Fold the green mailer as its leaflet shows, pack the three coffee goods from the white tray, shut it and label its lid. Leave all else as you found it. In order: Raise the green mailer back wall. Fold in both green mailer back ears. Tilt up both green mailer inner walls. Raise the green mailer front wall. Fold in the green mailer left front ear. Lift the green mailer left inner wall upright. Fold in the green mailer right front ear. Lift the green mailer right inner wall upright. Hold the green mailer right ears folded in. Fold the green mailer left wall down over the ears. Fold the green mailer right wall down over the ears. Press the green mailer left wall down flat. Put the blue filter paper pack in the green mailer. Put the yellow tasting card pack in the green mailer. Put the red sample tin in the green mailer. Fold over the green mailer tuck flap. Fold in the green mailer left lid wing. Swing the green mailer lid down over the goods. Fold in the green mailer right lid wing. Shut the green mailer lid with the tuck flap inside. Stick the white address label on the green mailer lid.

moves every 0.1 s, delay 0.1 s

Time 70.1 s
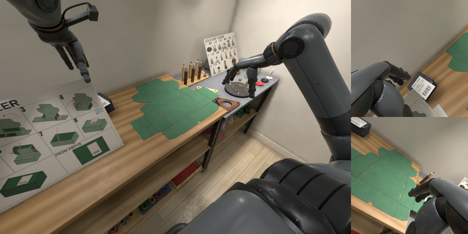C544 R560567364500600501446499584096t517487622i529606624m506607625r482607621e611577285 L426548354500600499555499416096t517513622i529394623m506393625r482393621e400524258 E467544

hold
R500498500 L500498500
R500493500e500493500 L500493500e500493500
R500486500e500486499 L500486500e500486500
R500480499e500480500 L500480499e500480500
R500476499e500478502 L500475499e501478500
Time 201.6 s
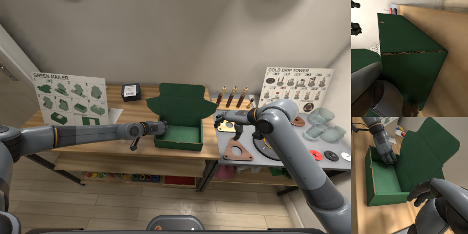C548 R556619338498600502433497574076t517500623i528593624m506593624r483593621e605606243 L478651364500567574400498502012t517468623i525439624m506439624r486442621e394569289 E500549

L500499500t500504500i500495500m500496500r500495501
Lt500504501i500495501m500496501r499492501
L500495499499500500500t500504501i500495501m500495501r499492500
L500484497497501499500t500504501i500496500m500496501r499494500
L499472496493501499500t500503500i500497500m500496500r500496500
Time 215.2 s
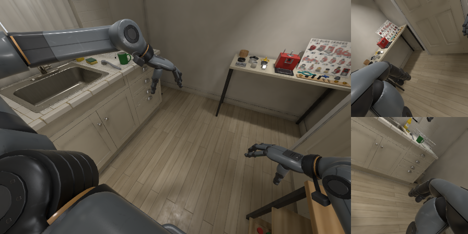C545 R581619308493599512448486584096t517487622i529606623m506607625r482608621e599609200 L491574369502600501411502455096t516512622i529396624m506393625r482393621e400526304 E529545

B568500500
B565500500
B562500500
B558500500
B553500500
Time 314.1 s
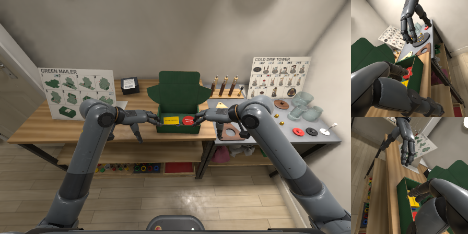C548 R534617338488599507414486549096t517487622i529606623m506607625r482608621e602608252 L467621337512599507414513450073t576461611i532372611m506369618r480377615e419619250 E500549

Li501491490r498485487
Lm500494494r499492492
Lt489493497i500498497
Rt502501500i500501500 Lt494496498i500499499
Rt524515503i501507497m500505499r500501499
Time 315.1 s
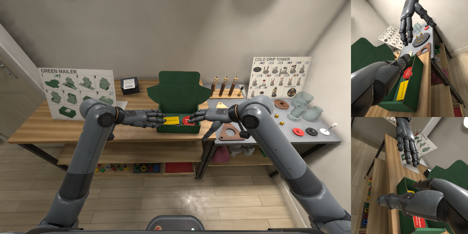C548 R534617338488599507414486549052t583570593i532635605m506642611r479632609e602608252 L467621337512599507414514450027t560397574i533361601m506347602r478356597e419619250 E500549

Ri501504495m500506494
Rt490507498i500502498m500505496
R500497503501503501500m500503497r500501499 L499501503501497499500
R501489514505511505500 L497504511505489495500
R502482523509519509500t498501500 L495507519509481491500
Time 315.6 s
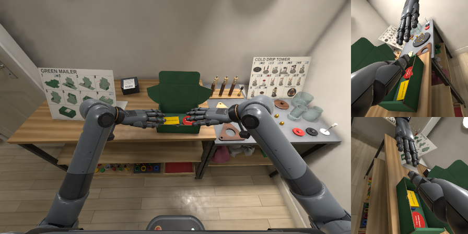C548 R534616339487599509416485552027t559603574i533639601m506653602r478644597e601608252 L467621338513599509417516447026t558397574i533360600m506347602r478356597e421620248 E500549

R502479526511522510500t499500500i500501499m500499500 L493509521511477489500
R501478527511522510500m500499500 L494509522511477489500
R500478527510521509500m500503495 L497508522511478491500e517505478
R496477528509519508500i500501499 L502506523510480492500e508502486
R489473530507514506500 L511502524507483494500e507501498
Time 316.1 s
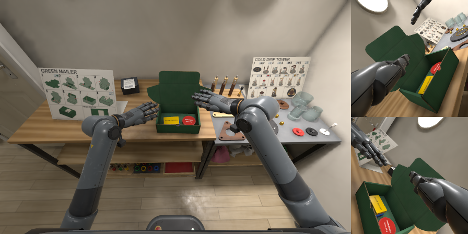C548 R534604354478592533446460574025t558603574i533640600m506648607r478644597e590615252 L465625351522592534448540424027t558397574i533360600m506347602r478356597e430624236 E500549

R483469531504510504500 L520498524505487496500e508501510
R480470534502506502500i500501499e477495545 L527495523503491499500e507501519
R480474538 L528494521501494500500e504500524
R484482543501501500500m500499500 L524494518501496500500e500498524
R488491548i500501499m500503496 L518496515e496497521
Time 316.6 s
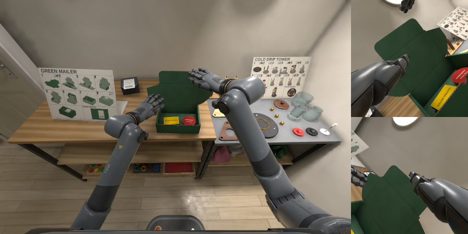C548 R526590371478589541458454578026t558603574i533642598m506650606r478644597e581613269 L475624362519589542465546419027t558397574i533360600m506347602r478356597e433624244 E500549

R491498552 L513497513e494496518
R492501555 L510498512e498497515
R493502555i500501499 L508499512e504498513
R494503548 L508499510e506499511
R499502527 L506499506e504499506
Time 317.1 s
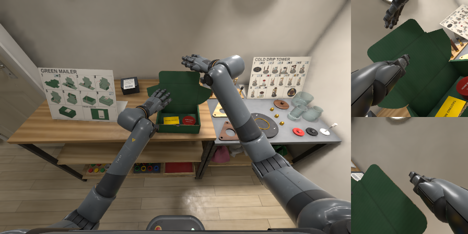C549 R520588402479589541459454578026t558603574i533643597m506650606r478644597e572599292 L482623370518588543466547418027t558397574i533360600m506347602r478356597e433622254 E500549

R501500508 Le502500502
hold
hold
hold
Rm500499500
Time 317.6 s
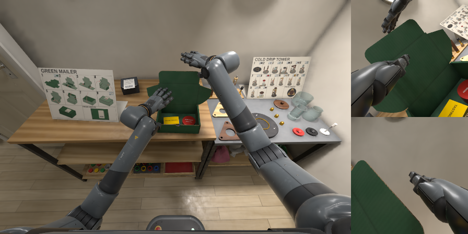C548 R520588406479588542459453578027t558603574i533643597m506650606r478644597e572599294 L483622371518588543466547419027t558397574i533360600m506347602r478356597e433622255 E500549

R499502501m500503496 L499500500
Rm500504495 L498500500
R499500500
hold
hold
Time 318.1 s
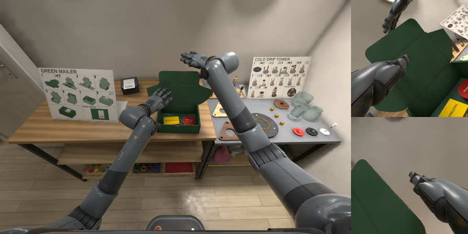C548 R520588406479588542459453578027t558603574i533643597m506649606r478644597e571599294 L483622371518588543466547419027t558397574i533360600m506347602r478356597e433622255 E500549

R500512501 L501500506500499500500
R501523501m500499500 L502500512
R501524501m500503496 L501499512
R501519501 L501500507
R500513497t499501500 L500499503
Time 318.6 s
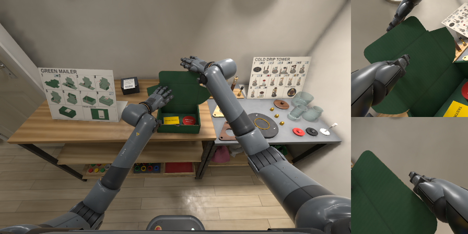C549 R520596407478588542459453578026t558603574i533643597m506648607r478644597e571601291 L483622375518588543467547418027t558397574i533360600m506347602r478356597e434621258 E500549

R500513494499500500500 L500500501
R501515492t501500500
R501515490
R502517487t502499500
R501518485t500500501 Lr500500499
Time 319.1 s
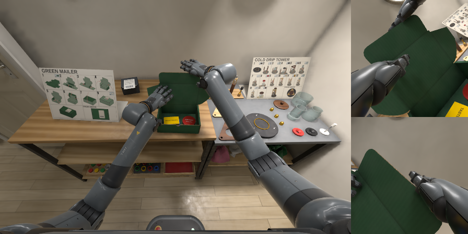C548 R520597403477588542459452578026t558603574i533643597m506650606r478644597e572605288 L484622376518588544467547419027t558397574i533360600m506347602r478356597e434621259 E500549

R501520484t501499501
R501520485t499500501 L497502501499501499500
R501519488 L481507496496506493500
R501516490 L464512490492511486500
R500515491 L459513488489513480500r500500501
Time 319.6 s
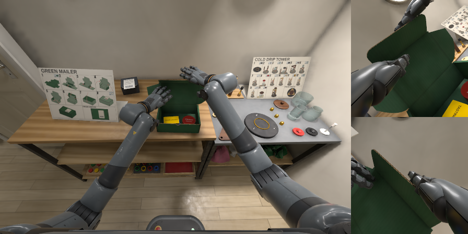C548 R519603394478588542459453578027t560603574i533643597m506650606r478644597e573610279 L478624374526588539465546419027t558397574i533360600m506347602r478356596e423619256 E500549

R500514493t498501500 L461511491485511475500e463486495
R501515494t499500500 L462509495481510472500e490494503
R502517495 L462508498477512468500e498494515
R501520497 L463505502476513467500e496489528
R500521499501501499500t499500500m500499500 L466500509478510471500
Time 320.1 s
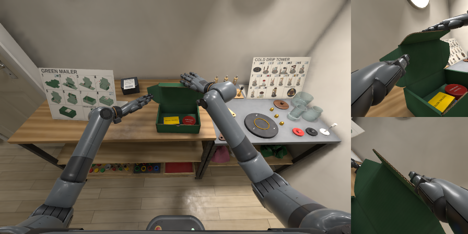C548 R519610390478588542459453578027t558603574i533643597m506650606r478644597e574614274 L459629369572569502469536412027t558397574i533360600m506347602r478356597e413614261 E500549

R499521500503500499500m500503496 L475499517482506478500
R499517500503500500500t499501500m500504495 L491499527489502488500
R500513500t501500500 L504500534495500496500
R501513500500500499500t500500499i500497503m500504495 L508501538498500499500
R501514501500500498500i500497502m500503495 L507502534499500499500
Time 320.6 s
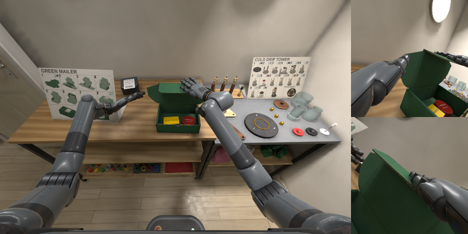C548 R519616390477586546459448575027t557603574i533644595m506651604r478644597e573616271 L452628381588545483470524408027t558397574i533360600m506347602r478356597e417603284 E500549

Ri500498502 L504502520
R501512501498500499500i500499500m500502497
Rt502499501m500501498
Rt501500501i500499501m500497501
Ri500499502m500500498
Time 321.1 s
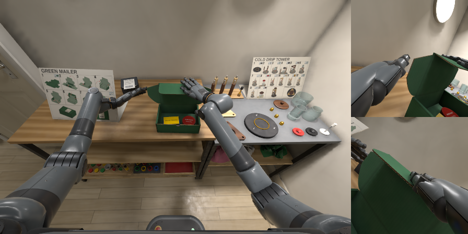C548 R519617390477584548459447574028t557603573i533643595m506654601r478644597e573616270 L454628388588544483470524408027t558397574i533359599m506347602r478356597e420600289 E500549

Rt499500501m500498499 L501502502
Rt501499501i500499502m500501498 L502502503
Ri500497504m500499503
Rt502499500i499496505m500499503 L501501502
Rm500499502
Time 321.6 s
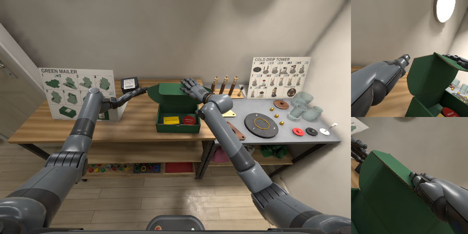C548 R519617389477585548459447574029t557603574i534646593m506653601r478644597e573616270 L454628388588544483470524407027t558397574i533359599m506347602r478356597e420599289 E500549

Rt502499500i499495506m500501500
Rt502500500i499494506m500501499
Rt501500500i499494507 Li500499499
Rt502500500 L505501497
Rt503499500i499495506 L512501491i500499498
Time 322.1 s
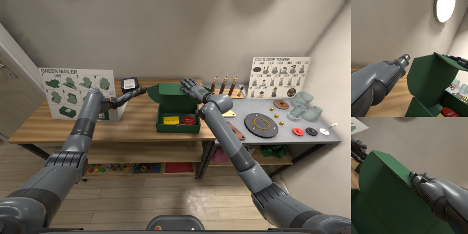C548 R519617389477585548459447574028t558603574i533644594m506653601r478644597e573616270 L455628388588544483471524407027t558397574i533359599m506347602r478356597e420600288 E500549

Rt501500500 L512501485i500499498
Ri499494507 L506500481500499500500
L504500480i500499499
Ri499494507 L506501480i500498497
Rt502499500i499493508 L512501480i500498497
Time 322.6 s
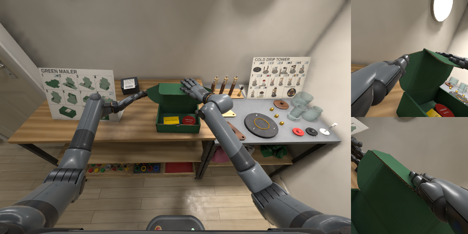C548 R519617389476585548459447574028t558604574i533644595m506653601r478644597e573616270 L459628379588544485472524407027t558397574i533359599m506347602r478356597e418610275 E500549

L518501480i500498497
L522501481i500498496
Ri499493508 L522501482
L527502483499498500500i500497496
L535502483499494500500i500498496
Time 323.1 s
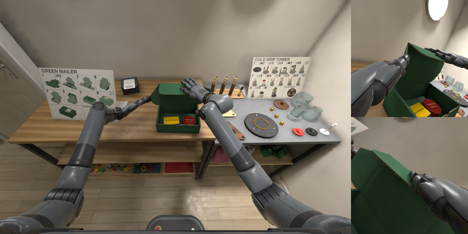C548 R519617389476584548459446574028t558603574i533643595m506653601r478644597e573616270 L468628368589544485473523407028t558397574i533358597m506347602r478356597e420616263 E500549

L537501487500491500500i500498496
L532500494501489500500i500499496
Ri499492508 L528501500500489500500
Ri499492509 L527501503500489500500i500498496
L528502507500488501500i500501502e515505491
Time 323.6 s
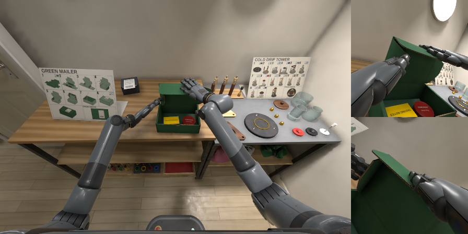C548 R519617390476584548460446574028t558603574i533643596m506653601r478644597e573616270 L485628364590544502491523403029t558397574i534356593m506345599r478356597e429622251 E500549

L529502512500486501500i500502504m500502503e515503496
Rt501499501 L527502515500485500500m500503503e522504498
Ri499493508 L523501515500486500500e530505497
L517501513500490500500m500501501e524503500
Ri499493507 L510502511m500501501e509500505
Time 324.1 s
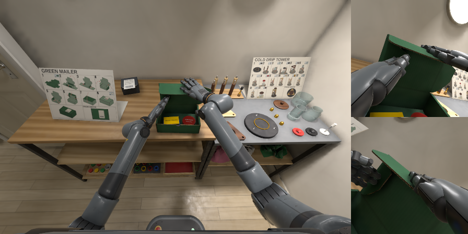C548 R519617390476584548460446574029t558603574i533644596m506653601r478644597e573616270 L498628370586544525516523404028t558397574i533357596m506348602r478356597e441624249 E500549

Rt501500500i499494507 L503502508e499499507
Ri499493507 Le497499504
Ri499492508
Ri499492508 L501502502
Ri499492508
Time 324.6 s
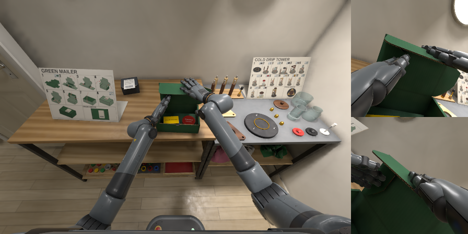C548 R519617390476584548460446574028t559603574i533643596m506653601r478644597e573616270 L499628372586544527519524405027t558397574i533358597m506348603r478356597e441624250 E500549

Rt501500499
hold
Rt500500499i499492508 L496502491500504501500m500499500e478498498
L488502474500510501500
Rt500500501 L478502464501514504500m500499499
Rt501499501i499492509 L472501462503516508500
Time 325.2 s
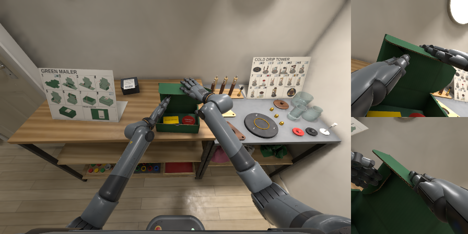C548 R519617389476584548459446574027t558603573i533642597m506653601r478644597e573616270 L496628364587545520510525404028t558397574i533358597m506347602r478356597e425622246 E500549

Rt500500501 L469499467506516513500m500499499
R501510502i499493508 L467497474509515518500
Rt499500500i499493507 L472490485511512521500
L481482496513508523500m500497496
L489477504514504524500
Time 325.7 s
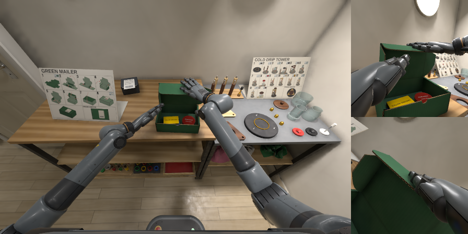C548 R519617390476584548460446574028t558603574i533642597m506653601r478644597e573616270 L480626350573568510478537410028t558397574i533358597m506346601r478356597e399608245 E500549

Rt499500500i499494507 L493474509515501524500
Rt501500500 L497476515515500522500
Rt502499500 L501479522514500519500
Rt501500500 L505485533511499516500
Rt498500500i499493507 L509491544509498512500
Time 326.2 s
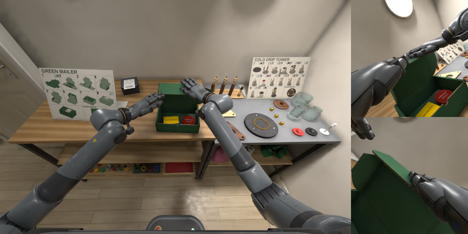C548 R519617390476584548460446574029t559603574i533643596m506653601r478644597e573616270 L477614358542586530459547422029t558397574i533358597m506346600r478356597e400607256 E500549

Rt500500501 L513494552508498509500
Rt498500500i499493507 L514497555507499507500
Rt499500500 L514502550506499505500
Rt498501500 L511509542505498504500
Rt500500501 L508518529504498503500
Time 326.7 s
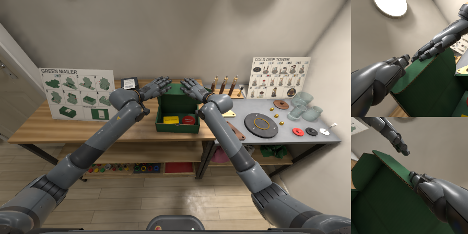C548 R519617390476584548460446574028t558603574i533642596m506653601r478644597e573616270 L482612384527587541454550427029t558397574i533358597m506346600r478356597e412606276 E500549

Rt499500500i499494507 L504528517
R505500500495500498500t498500500 L502525508501500500500
R511485499492499500500 L500513503
R524477498491498503500t499501500 L500508501t499500500m500501500
R537478497492497507500t501500500i500500501
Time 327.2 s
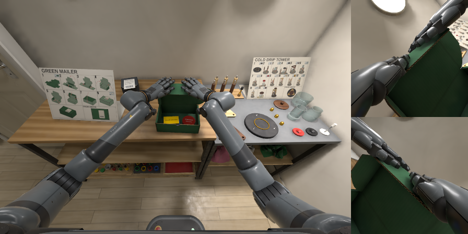C548 R522613389475587542459451577025t556603574i533638602m506653601r478644597e578613272 L485619390526585545453552429030t558397574i534356594m506345600r478356597e416607277 E500549

R546486496492496511500i501504495 Li500502503
R552493495491496513500i501505495 L500508500i500502503
R551499496490496516500i501504495 Lt500500501i500503503m500501500
R546503497489495519500 Lt499499501i500502503
R538507497487495521500i500502497 Lt500500501i500502503m500500499
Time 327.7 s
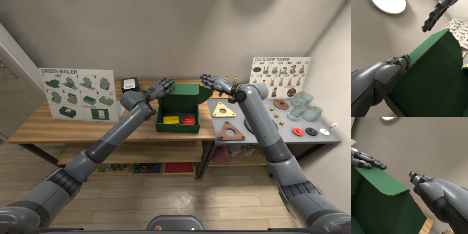C548 R544608386456586528464455582028t557603574i533643597m506653601r478644597e591608270 L484619390526585546454553429029t558397574i533356595m506347602r478356597e416607277 E500549

R531510498485495522500i500502497 Li500503503m500500498
R522516500484495523500 Lt499500500m500500497
R513523503484495524500 Lt501500500m500499497
R501534507484497523500 Lt500500499m500499496
R490544510483499522500 Lm500499499
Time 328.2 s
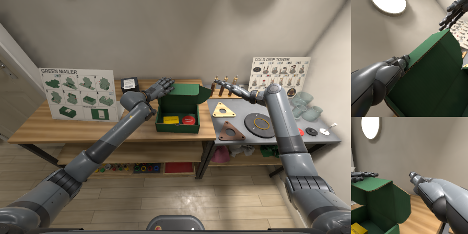C548 R558616384420560498473467591027t558603574i533641599m506653601r478644597e591604277 L484619390526585546454553429028t558397574i533357595m506348601r478356597e416607277 E500549

R487537508487499516500 L499507500i500503504m500500501
R493517505 Lt499499500
R499504502 L499507500t502500500
R501501500 L500507500t499500501i499505505
L499507500t500500501i499505506
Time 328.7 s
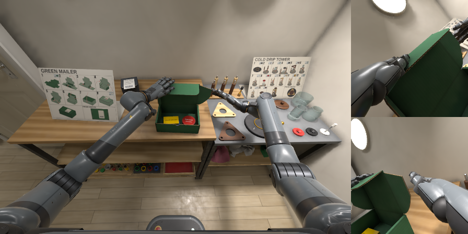C548 R554627386411544490477476594027t558603574i533641599m506653601r478644597e586603282 L484619390526585546454553429028t558396573i534356594m506347601r478356597e416607276 E500549

hold
Li499504505
R501501502 Lt498499500
Lt497499500i499505506
Lt501501500
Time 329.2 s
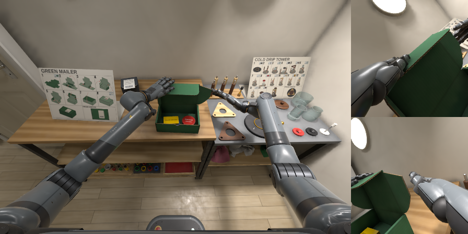C548 R555627386411545490477476595027t558603574i533641599m506653601r478644597e586603282 L484619390527585546454553429028t558397574i533357596m506347601r478356597e416607277 E500549

hold
Lt501500500
R498501499 Lt499500500i499505505
R491500492500502500500 Lt499500500
R485500485 Lt500500501i499505505
